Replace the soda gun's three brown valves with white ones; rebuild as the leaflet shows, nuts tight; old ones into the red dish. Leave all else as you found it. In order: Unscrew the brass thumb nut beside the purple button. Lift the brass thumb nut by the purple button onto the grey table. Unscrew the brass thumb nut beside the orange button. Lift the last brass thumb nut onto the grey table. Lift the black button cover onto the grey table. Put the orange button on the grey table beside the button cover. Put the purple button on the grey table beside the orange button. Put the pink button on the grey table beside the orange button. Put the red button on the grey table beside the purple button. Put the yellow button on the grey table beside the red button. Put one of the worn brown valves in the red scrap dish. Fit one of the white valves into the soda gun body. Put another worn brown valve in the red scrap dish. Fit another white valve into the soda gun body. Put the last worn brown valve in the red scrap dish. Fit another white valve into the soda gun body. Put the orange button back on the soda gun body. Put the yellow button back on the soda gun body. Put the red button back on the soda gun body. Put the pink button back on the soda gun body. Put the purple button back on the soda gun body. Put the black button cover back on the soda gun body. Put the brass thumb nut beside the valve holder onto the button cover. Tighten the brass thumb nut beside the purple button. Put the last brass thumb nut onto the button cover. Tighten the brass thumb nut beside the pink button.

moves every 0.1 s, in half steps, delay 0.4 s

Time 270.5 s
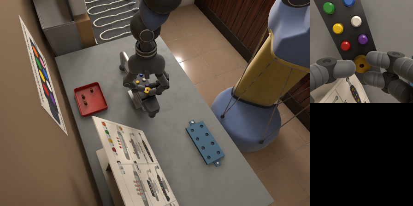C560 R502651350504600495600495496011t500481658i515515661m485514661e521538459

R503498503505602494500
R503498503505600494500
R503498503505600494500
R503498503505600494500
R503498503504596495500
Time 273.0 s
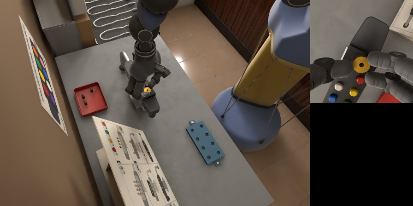C560 R501652351505600495441499419018t500477659i515518661m485517660e517546461

R503496500495398506500
R503496503495396506500
R504496501496396505500
R504496501496396505500
R502496501495396506500
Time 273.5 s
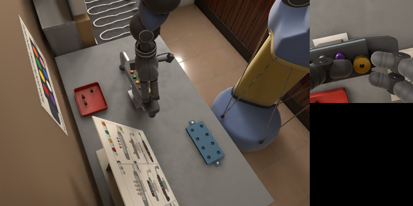C560 R502652350505600495537494407022t500477659i515522660m485522660e521538459

R502496501493396505500
R503496503493398505500
R503496503495398506500
R503496500495396506500
R503496500495398506500
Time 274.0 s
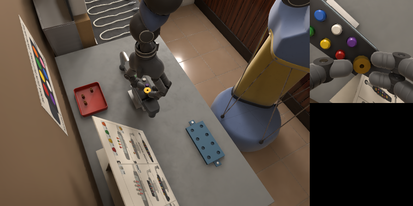C560 R502652351505600495594494467022t500477659i515522660m485522660e524531457

R502496501493396505500
R503496503493396505500
R503496503493396505500
R503496503495398506500
R502496501495396506500
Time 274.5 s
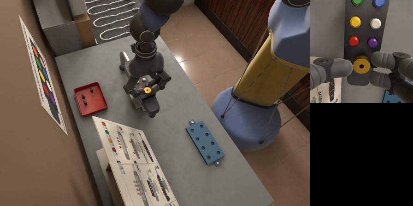C560 R502652350505600496583498555022t500477659i515522660m485522660e529523453

R503496500493396505500
R503496503493396505500
R503496503493394505500e528466469
R503496503494392508500
R503496500494392508500
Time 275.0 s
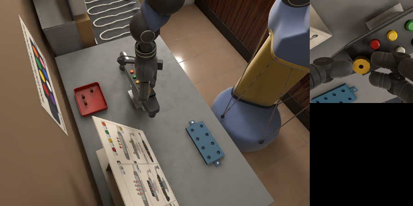C560 R502652350505600496495505600023t500477659i515522660m485522660e536512447

R502496501493394505500
R502496501493392505500
R503498503496420505500
R503496503497462503500
hold
